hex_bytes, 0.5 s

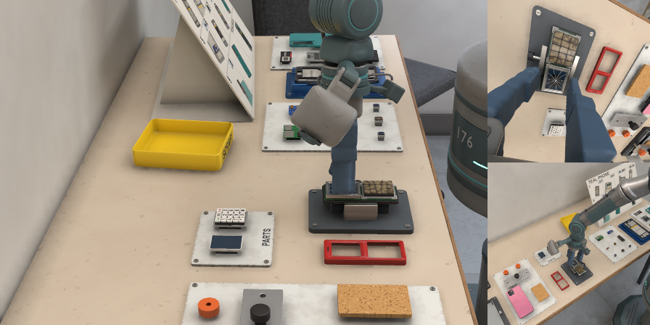R 123 589 1007, -1 98 -18, -7 -18 -98, 47. Camera 652, -2 48 88, 100 3 0

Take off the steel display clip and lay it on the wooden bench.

7FE7B9885807805802ECD
